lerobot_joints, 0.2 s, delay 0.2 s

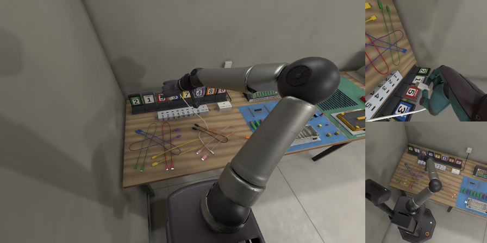R joints 47 39 60 102 16 25 -124, 600 91 236, 63 1 -78, -5 100 -3, 4, tips 18 33 106, 18 59 108, 6 45 62, -10 42 56, -22 42 51. Torso joints 687. Base. Camera 15 139 766, 60 -12 -79, -19 -98 0
{"j1.pos": 47.2, "j2.pos": 39.0, "j3.pos": 60.1, "j4.pos": 101.9, "j5.pos": 16.2, "j6.pos": 24.5, "j7.pos": -123.8, "grip.pos": 4, "thumb_x.pos": 18.5, "thumb_y.pos": 33.4, "thumb_z.pos": 106.5, "index_x.pos": 18.1, "index_y.pos": 59.1, "index_z.pos": 108.2, "middle_x.pos": 6.0, "middle_y.pos": 44.9, "middle_z.pos": 62.4, "ring_x.pos": -9.9, "ring_y.pos": 42.0, "ring_z.pos": 56.4, "little_x.pos": -21.7, "little_y.pos": 41.6, "little_z.pos": 51.3, "t1.pos": 687.2, "forward.pos": 0.0, "left.pos": 0.0, "turn_left.pos": 0.0}

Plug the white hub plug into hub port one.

{"j1.pos": 41.4, "j2.pos": 62.3, "j3.pos": 61.8, "j4.pos": 103.3, "j5.pos": 5.9, "j6.pos": -3.8, "j7.pos": -137.5, "grip.pos": 0, "thumb_x.pos": 20.7, "thumb_y.pos": 54.8, "thumb_z.pos": 93.5, "index_x.pos": 23.1, "index_y.pos": 38.2, "index_z.pos": 93.0, "middle_x.pos": 6.0, "middle_y.pos": 44.9, "middle_z.pos": 62.3, "ring_x.pos": -10.4, "ring_y.pos": 41.5, "ring_z.pos": 56.9, "little_x.pos": -21.1, "little_y.pos": 40.7, "little_z.pos": 52.0, "t1.pos": 687.2, "forward.pos": -0.1, "left.pos": -0.1, "turn_left.pos": 0.0}
